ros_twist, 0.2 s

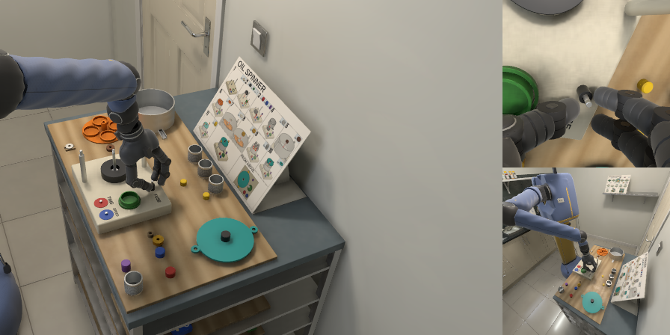R 800 -198 91, 26 5 -96, 75 62 23, 12, tips 0 -18 177, 15 17 178, -15 16 178. Base. Camera 807 -1327 1141, 17 74 -65, 98 -14 11

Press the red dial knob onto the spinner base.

twist: {linear: {x: 0.001, y: -0.006, z: 0.047}, angular: {x: 0.00, y: 0.00, z: 0.00}}
gripper: {position: 0.032}
thumb: {thumb_x: 0.000, thumb_y: -0.055, thumb_z: 0.000}
index: {index_x: 0.000, index_y: 0.052, index_z: 0.000}
middle: {middle_x: 0.000, middle_y: 0.057, middle_z: -0.001}
cmd_vel: {linear: {x: 0.000, y: 0.000}, angular: {z: 0.00}}
